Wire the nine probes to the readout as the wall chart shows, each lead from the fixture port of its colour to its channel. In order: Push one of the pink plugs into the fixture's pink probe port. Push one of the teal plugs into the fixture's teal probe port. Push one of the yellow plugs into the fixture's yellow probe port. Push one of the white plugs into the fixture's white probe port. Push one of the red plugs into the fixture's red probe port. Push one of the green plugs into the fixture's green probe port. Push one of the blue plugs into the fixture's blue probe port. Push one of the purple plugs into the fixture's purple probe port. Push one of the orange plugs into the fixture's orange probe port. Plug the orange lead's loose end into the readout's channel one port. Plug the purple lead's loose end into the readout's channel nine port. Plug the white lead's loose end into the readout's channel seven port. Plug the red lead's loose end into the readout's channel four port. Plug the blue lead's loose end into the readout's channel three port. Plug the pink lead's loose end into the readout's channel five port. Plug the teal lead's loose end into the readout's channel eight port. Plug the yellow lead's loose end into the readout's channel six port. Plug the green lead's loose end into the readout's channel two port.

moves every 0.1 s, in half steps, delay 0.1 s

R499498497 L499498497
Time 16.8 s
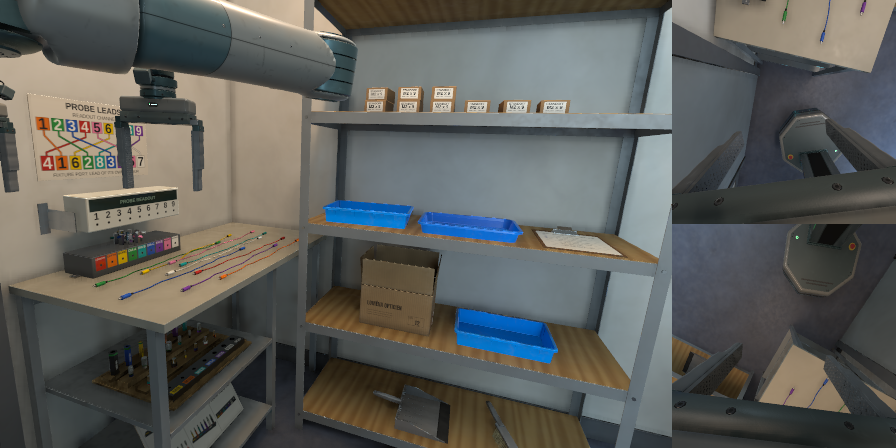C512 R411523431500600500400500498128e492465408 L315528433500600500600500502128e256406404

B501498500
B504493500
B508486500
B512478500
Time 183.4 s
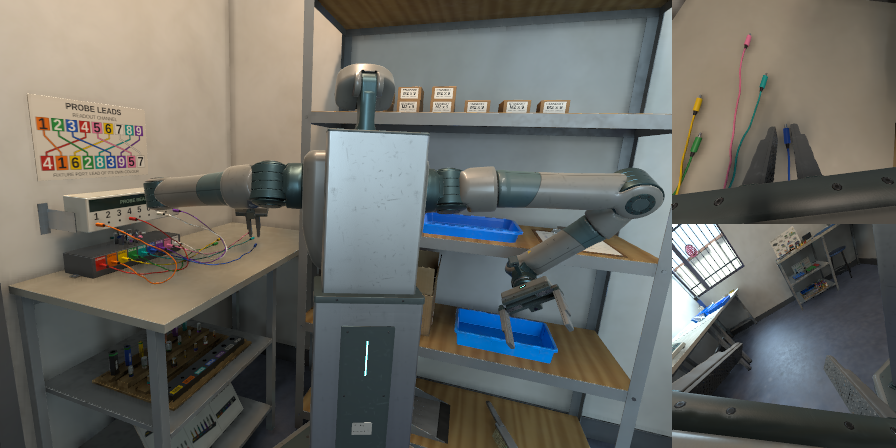C512 R625604445475533409431559541128e680518466 L414595633497586550600500506021e362539533

L503552497500510500500
L502564496
L501554498
L501532498
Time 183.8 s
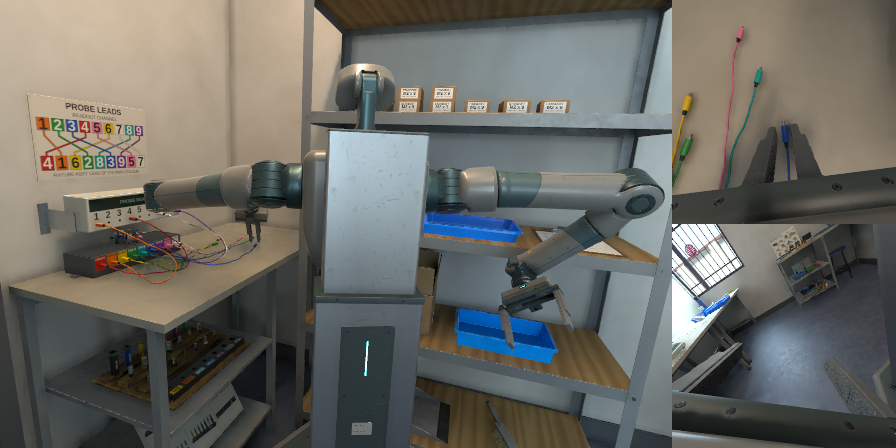C512 R625604445475533409431559541128e680518466 L414602633499587550600500502021e362542532

hold
hold
L499500497
hold
L499500497500500500478
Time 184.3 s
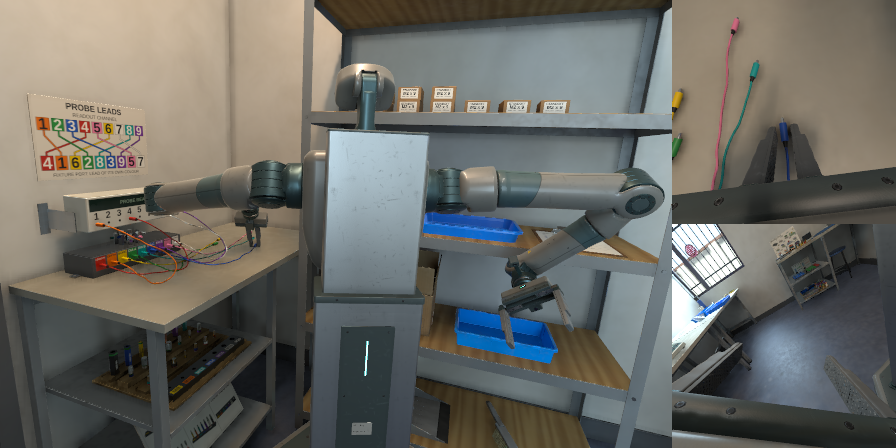C512 R625604445475533409431559541128e680518466 L414607633499586550600500502021e362544532

hold
hold
hold
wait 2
L497466497498498499500
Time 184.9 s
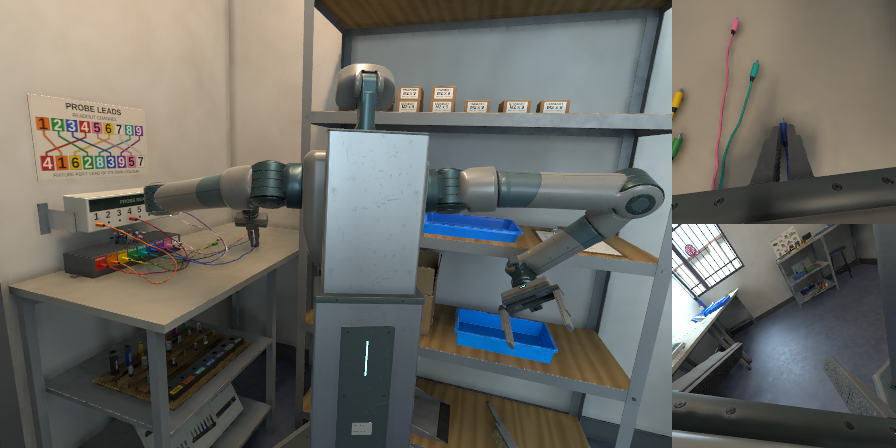C512 R625604445475533409431559541128e680518466 L414606633499586551600500502010e362544532

L494430493498494499500
L488394486498488499500
L480384474498482499500
L468382458500478500500
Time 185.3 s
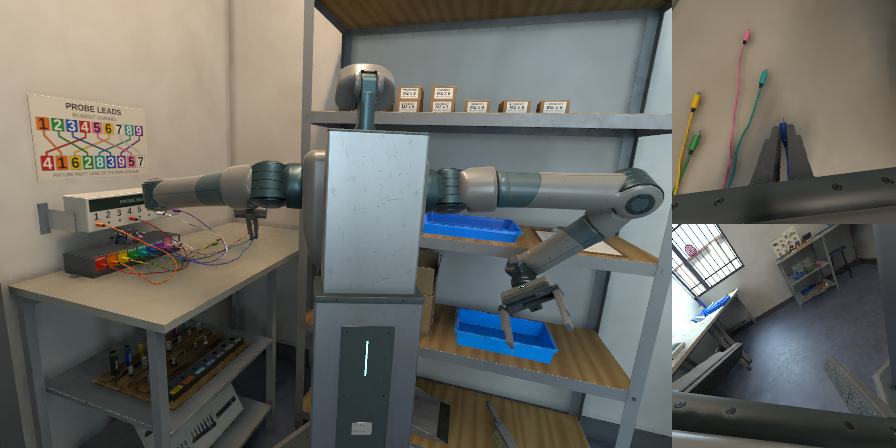C512 R625604445475533409431559541128e680518466 L413594631497587550600500507010e361540532

L456390445500474500500e480446470
L445402429500470500500e476452455
L437416417500468500500
L430430408497468501500
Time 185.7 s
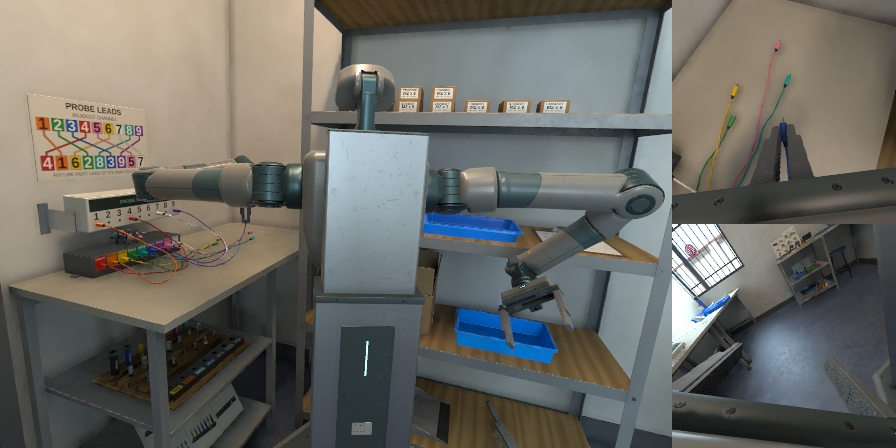C512 R625604445475533409431559541128e680518466 L405576621489587549597500523010e358531526

L426440402497466501500
L423448398497464501500
L424452397500464500500
L420458395500464500500
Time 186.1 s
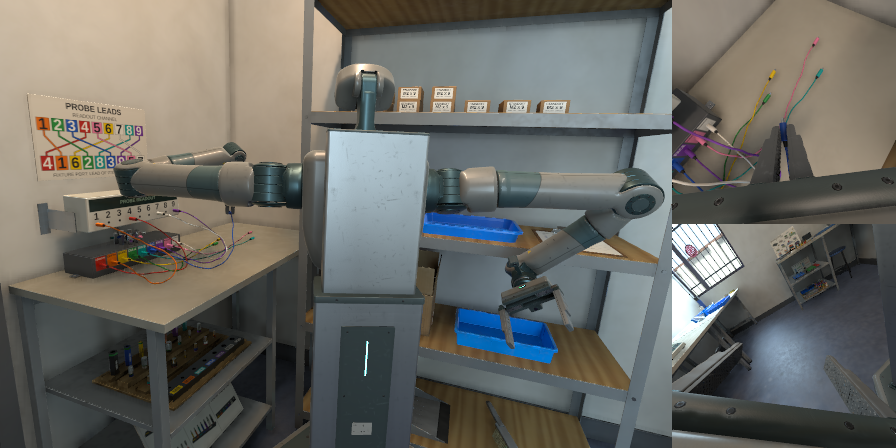C512 R625604445475533409431559541128e680518466 L392565604479587545591500542010e353526513

L421464393500462500500
L419470392498462499500
L420474391497462501500
L418476390497462501500
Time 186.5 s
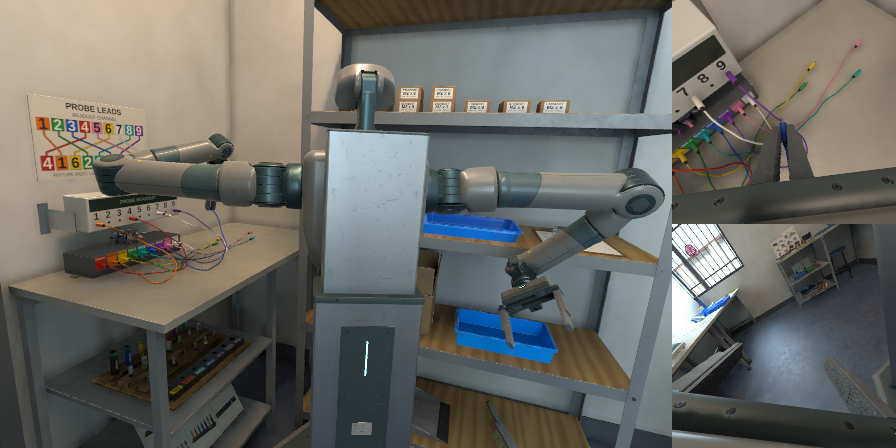C512 R625604445475533409431559541128e680518466 L379559585470587540579500561010e350523496

L421478389499462502500
L421482389500464500500
L422486387500466500500e510494389
L422490387498466499500
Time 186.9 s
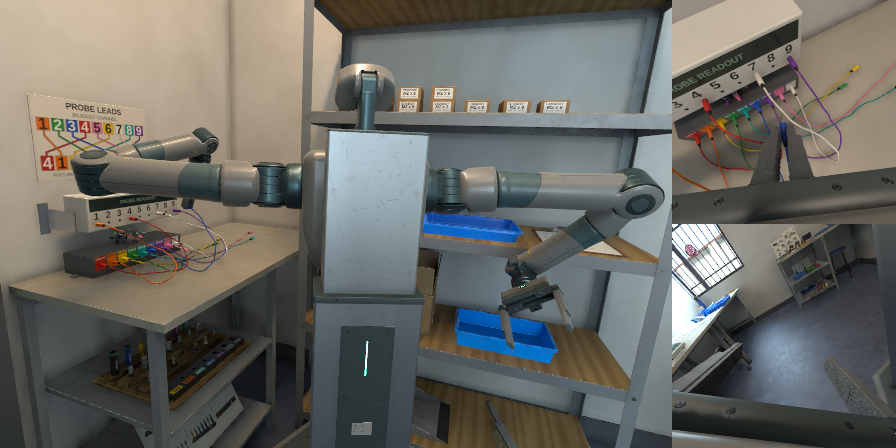C512 R625604445475533409431559541128e680518466 L365555566461587532563500578010e349520477

L418494390498468499500
L412504400500470500500
L405514412499472502500
L398528438499474502500
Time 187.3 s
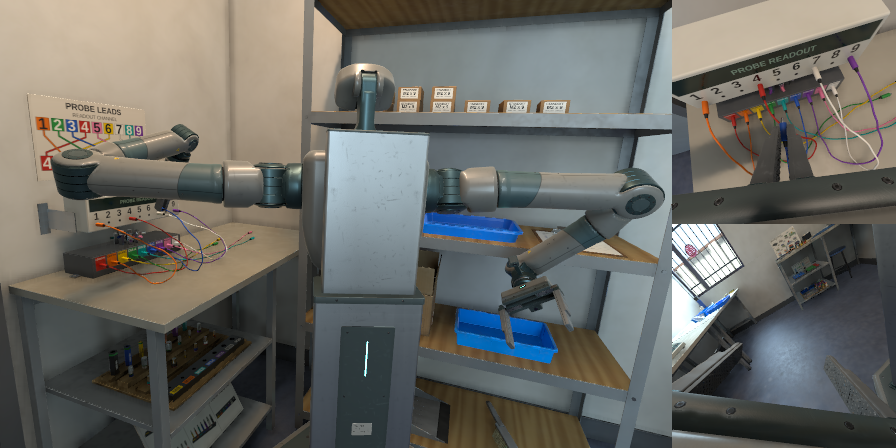C512 R625604445475533409431559541128e680518466 L352555549457587524549500587010e353519456

L395540465499476502500e513502458
L404546492499484502500
L419542507499490502500
L449528509
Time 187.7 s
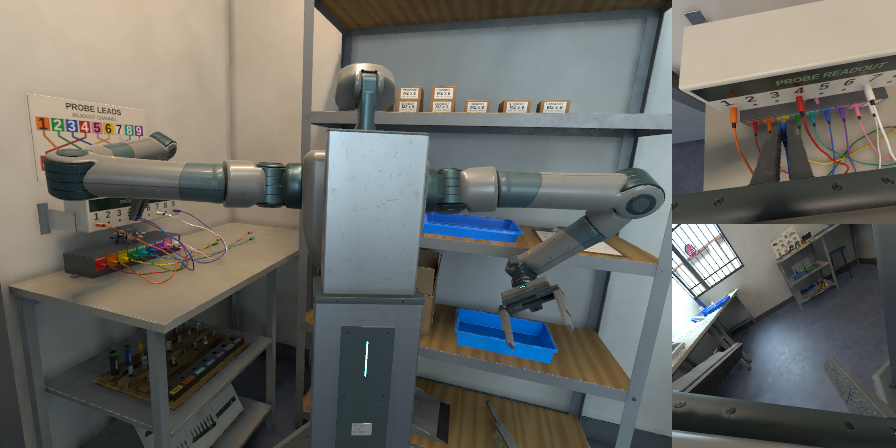C512 R625604445475533409431559541128e680518466 L332562541454587517535501594010e356519446

hold
hold
hold
hold
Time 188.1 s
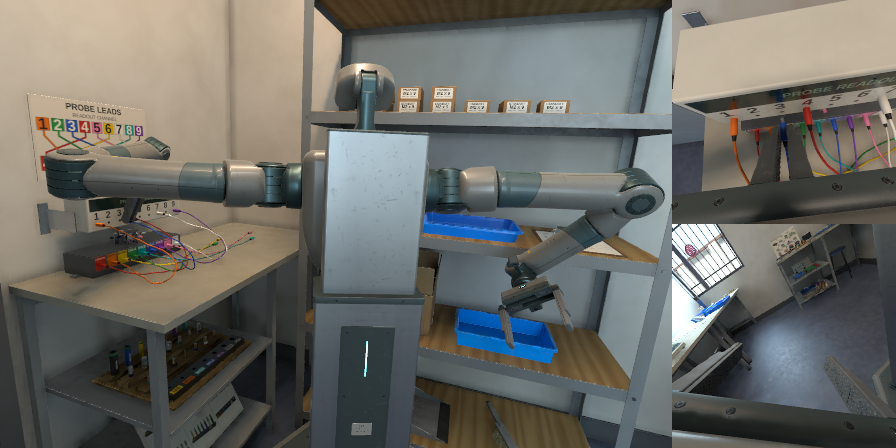C512 R625604445475533409431559541128e680518466 L327565541453587516534501594010e356518447

hold
L501498503
L503498503
hold
L502500501
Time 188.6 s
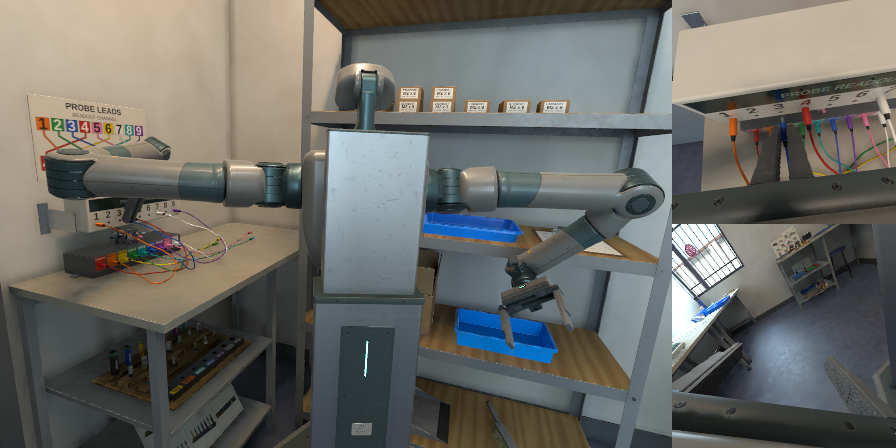C512 R625604445475533409431559541128e680518466 L328565542453587516534501594010e356519447

hold
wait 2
L493498501503500499500
L486498503
L476500505
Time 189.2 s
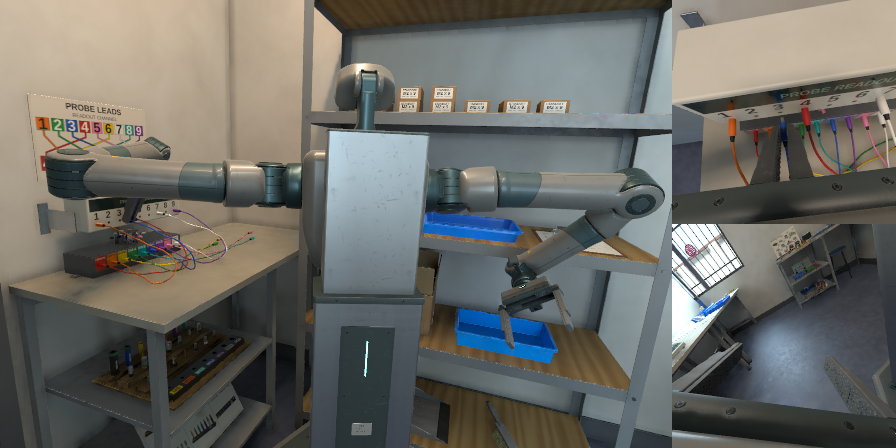C512 R625604445475533409431559541128e680518466 L327565542453587517534500594010e356518447

L473500508
L470500509
L469498511
L472500510
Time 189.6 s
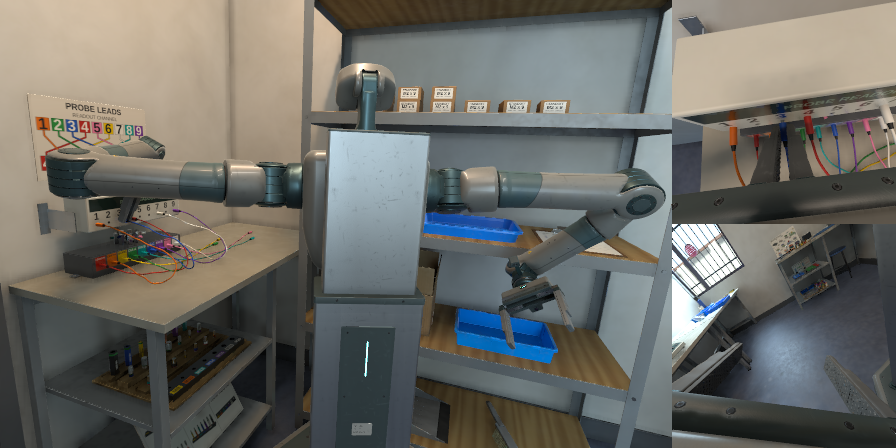C512 R625604445475533409431559541128e680518466 L324565543455588517534500594010e356518448

hold
hold
hold
L492500503
L503500499
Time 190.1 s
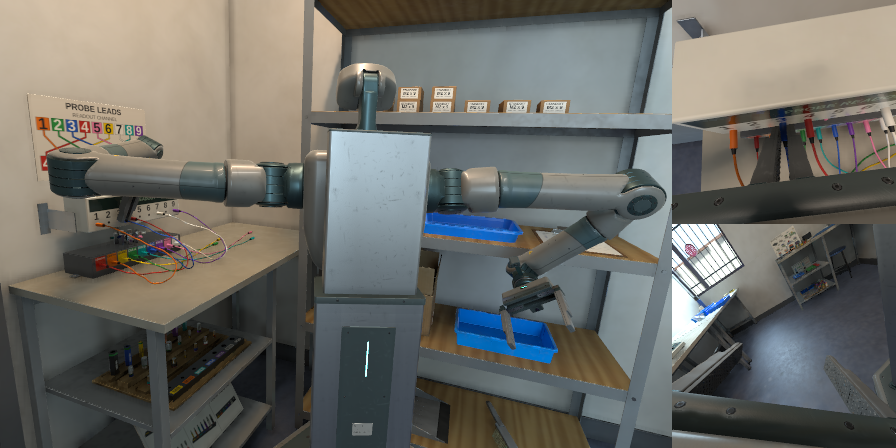C512 R625604444475533409430559541128e680518466 L323565543455588516534500594010e355518449

L505498498
hold
hold
L503498499
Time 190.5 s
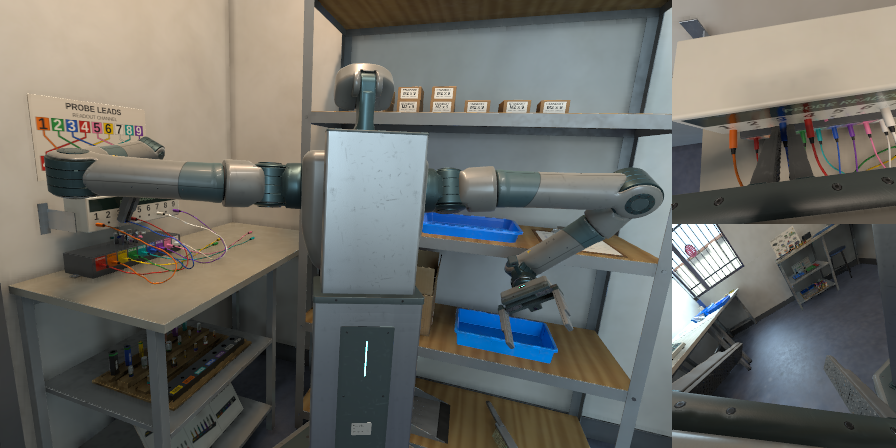C512 R625604445475533409431559541128e680518466 L323565543453587517534500594010e356518448

hold
L503498499500500500517
hold
hold
hold
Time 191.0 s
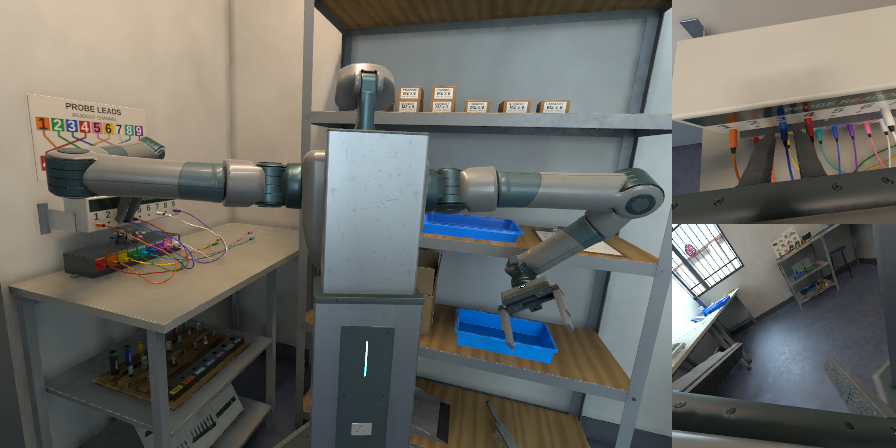C512 R625604445475533409431559541128e680518466 L323565543453587517534500594027e356518448

L503496499
L511476494e499510502
L525452493e498508504
L546430504500502500500
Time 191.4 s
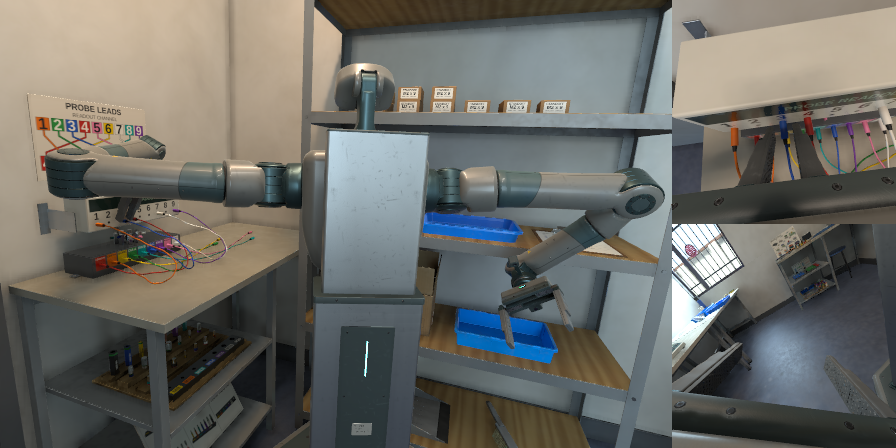C512 R625604445475533409431559541128e680518466 L324563543453587517534500594027e356518447

L562424522500506500500
L574434551500510500500
L578454578501514503500
L578474598501518503500
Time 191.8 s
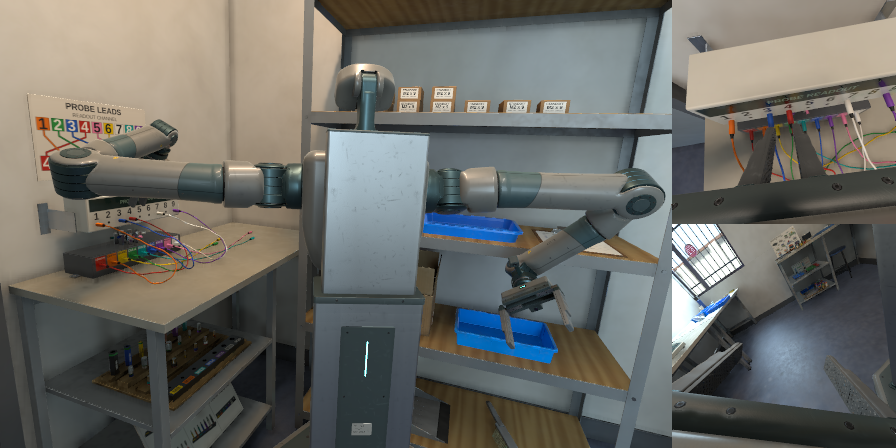C512 R625604445475533409431559541128e680518466 L335551548454587520538499592027e354519453

L574488607501522503500
L571496610501524503500
L567500613501524503500
L565504614501526503500
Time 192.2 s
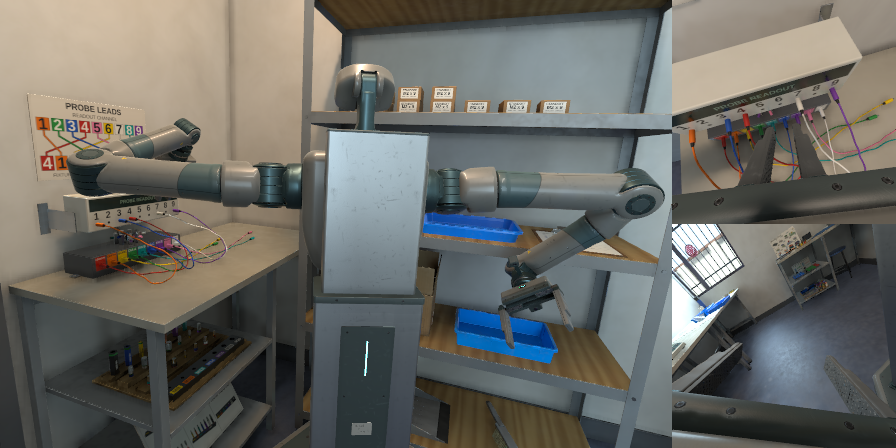C512 R625604445475533409431559541128e680518466 L348549567455586526550500587027e350519473

L562506615503526503500
L561510617504528502500
L557510617504528502500e512508596
L554512618504530502500e515508593
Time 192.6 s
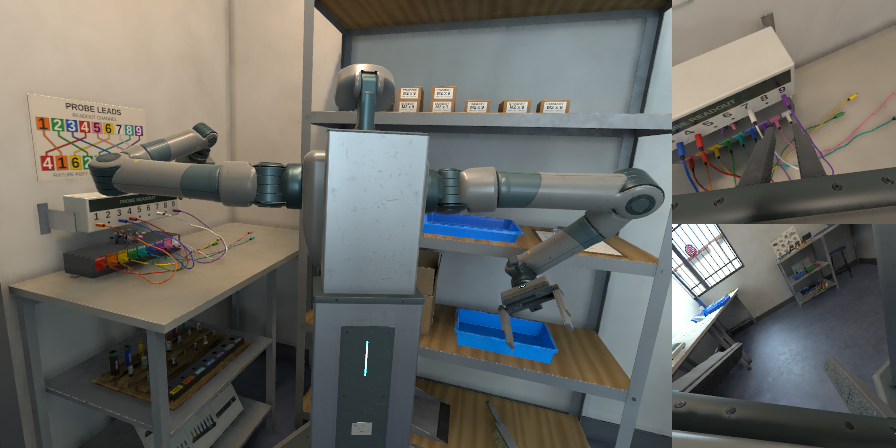C512 R625604445475533409431559541128e680518466 L359550588459585534563500578027e349522493

Re500498504 L552514619503530503500e517506589
L552516619505530504500
L549516620506530502500
L549518620506530502500
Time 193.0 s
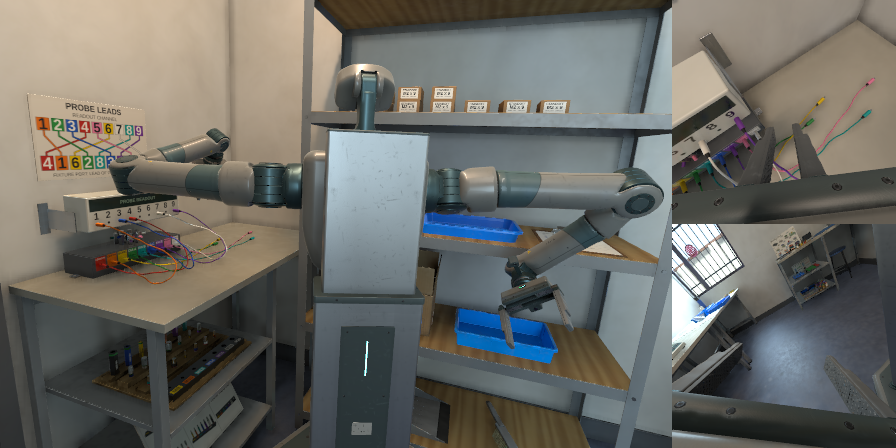C512 R625604445475533409431559541128e680517467 L367553607464584540575500567027e352523510

L545522619506532502500
L545526619506532502500
L543530620506530502500
L541534619506530502500
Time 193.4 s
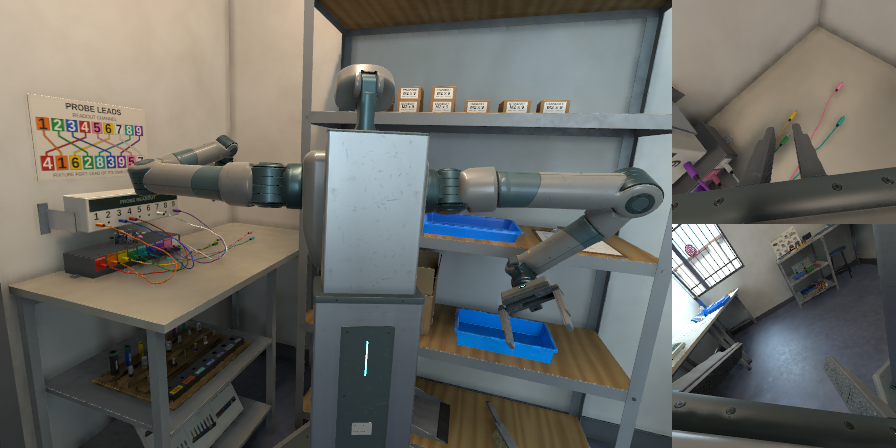C512 R625604445475533409431559541128e680517466 L376557632472583549587500549027e357526524

L540538617506530502500
L538540616506528502500
L536544615506528502500
L534548614506526500500
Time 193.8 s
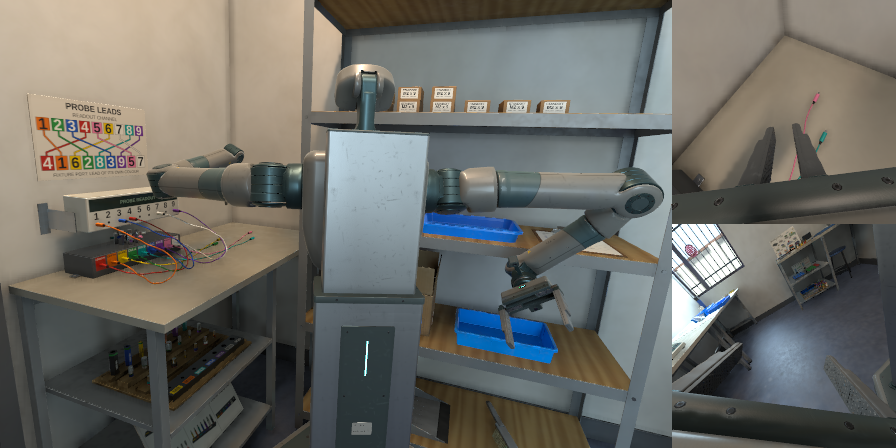C512 R625604445475533409431559541128e680517466 L382564650480582554594500535027e364530538

L531552611506526500500
L528558609506524500500
L527562607506522502500
L525570601504520502500
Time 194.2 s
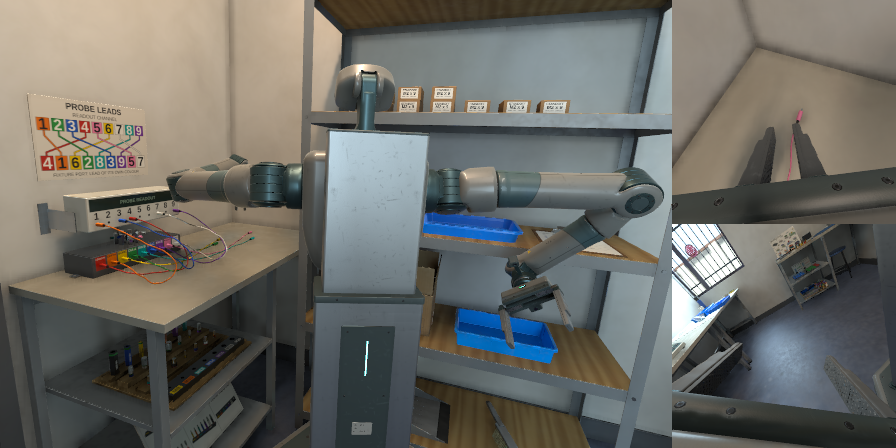C512 R625604445475533409431559541128e680517466 L389574673490580559598499518027e373534551

L524576593504518502500
L518584575504514500500
L514584556504510500500
L505560530504504502500
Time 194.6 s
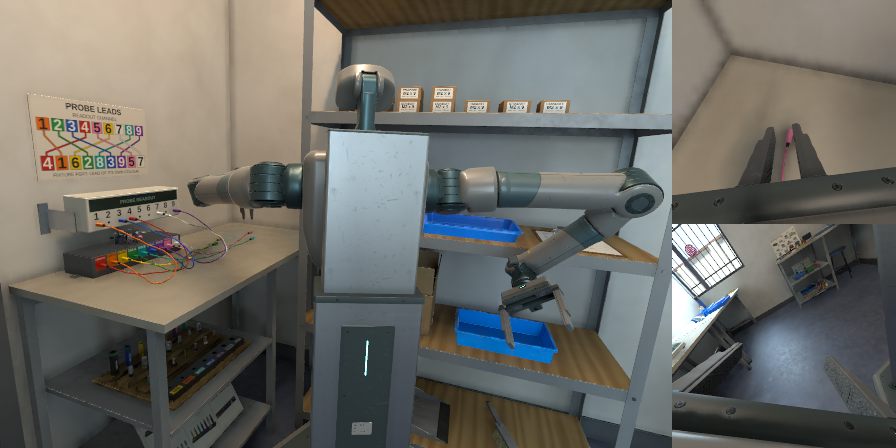C512 R625604445475533409431559541128e680517466 L393589690496580560600499507027e385540563

L499528513
hold
hold
hold
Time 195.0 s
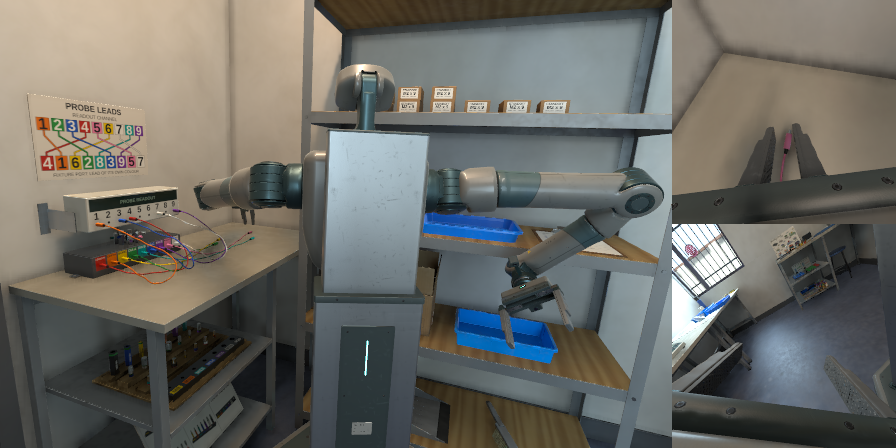C512 R625604445475533409431559541128e680517466 L394594692496579561600500506027e389543566

hold
hold
L498498495
L496498494
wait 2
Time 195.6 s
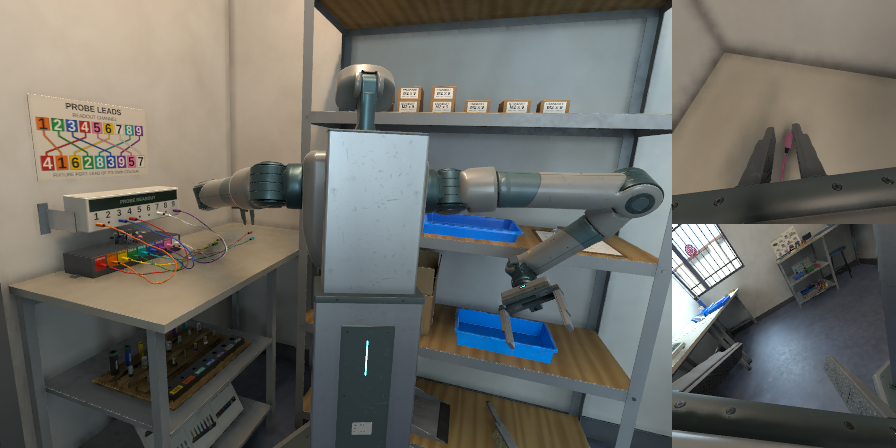C512 R625604445475533409431559541128e680517466 L393595692496579562600500506027e389543566

hold
L503526499
L505552498
L505566498500502500500
L501554498
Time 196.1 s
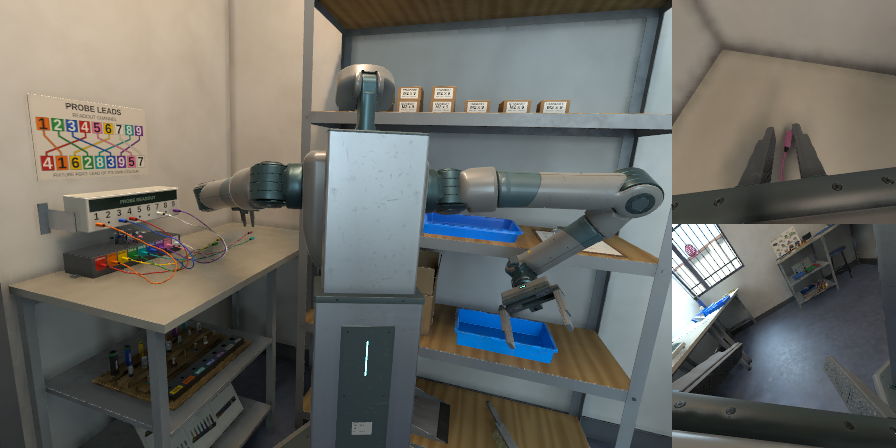C512 R625604445475533409431559541128e680517466 L394599692496579561600500506027e389545566

L499532497
hold
hold
hold
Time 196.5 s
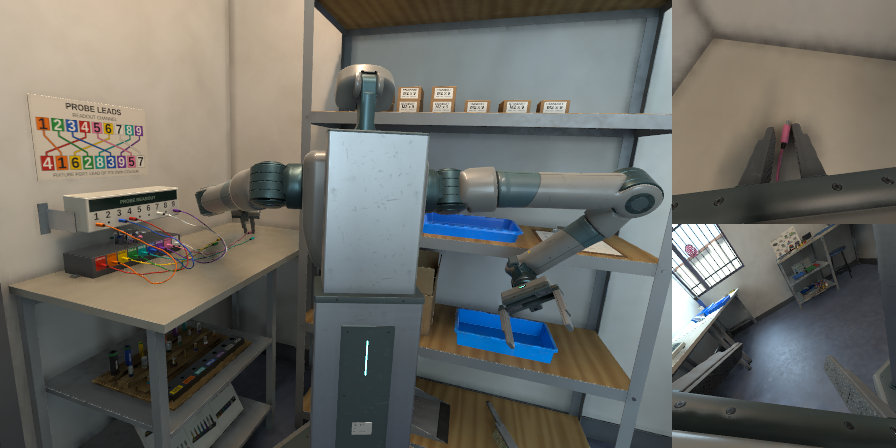C512 R625604445475533409431559541128e680517466 L394606692497579562600500505027e390548566

L499498497500500500473
hold
hold
hold
hold
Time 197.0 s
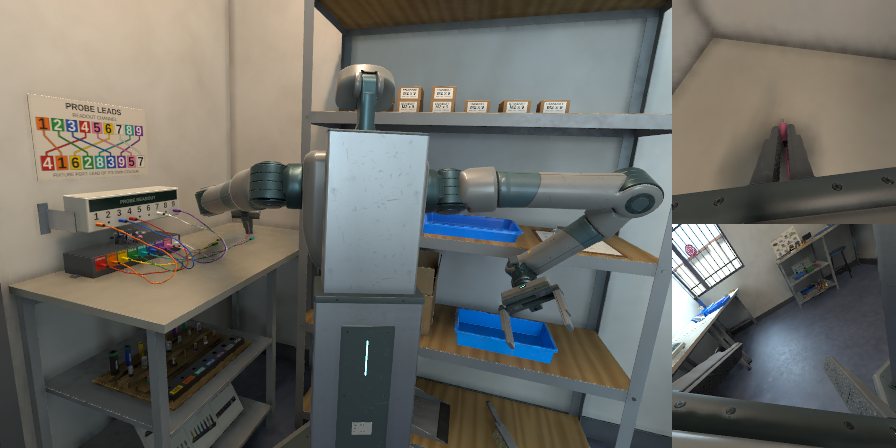C512 R625604445475533409431559541128e680517466 L394606692497579562600500505011e390548565

hold
L498464495500496500500
L498430490500494500500
L494398478500490500500
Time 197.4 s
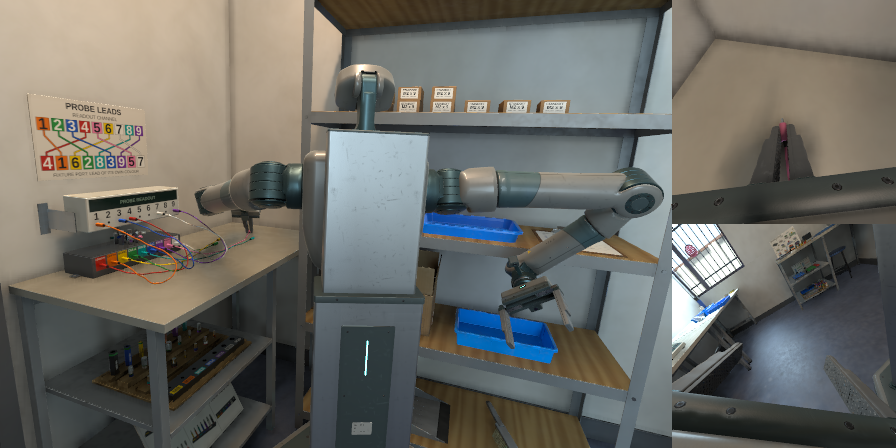C512 R625604445475533409431559541128e680517466 L394603692496579562600500507010e390548565

L491388464500486500500
L484388445498482499500
L480396429499478497500
L474410411498476499500
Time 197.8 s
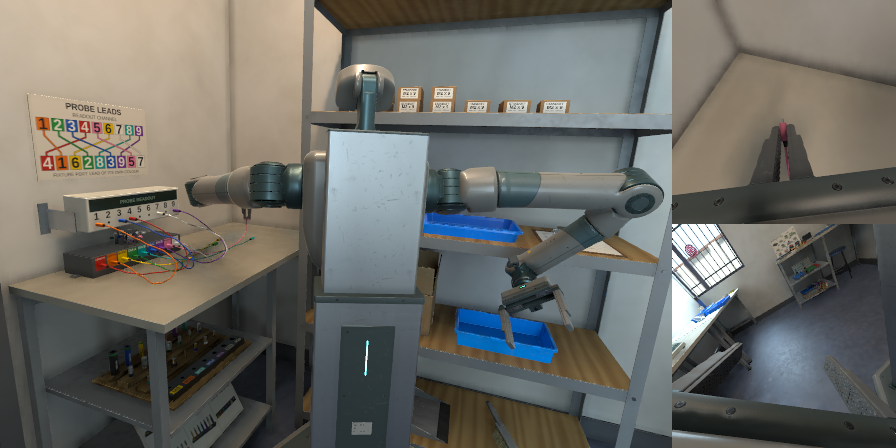C512 R625604445475533409431559541128e680517466 L393587687491579561599500514010e383540562

L472424397498476499500
L469434389498476499500
L468444385498474499500
L465452381498472499500
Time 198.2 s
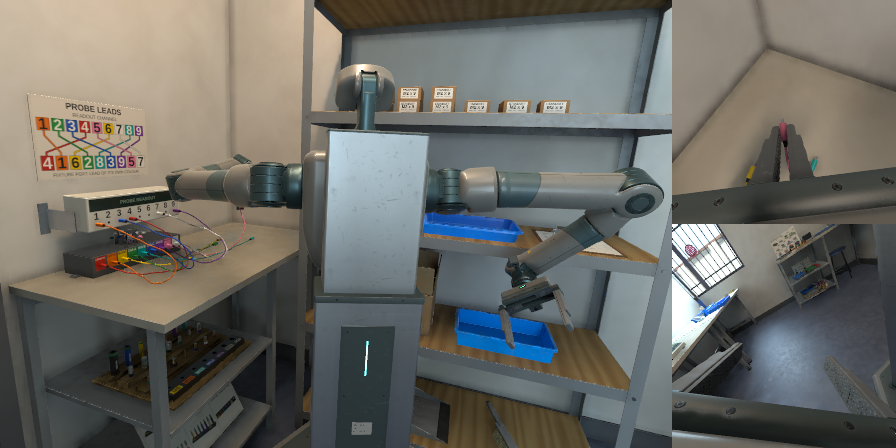C512 R625604445475533409431559541128e680517466 L387571667481579559595500530010e372534551

L464458379496470498500
L461462377496470498500
L459466376496470498500
L457470376498468499500
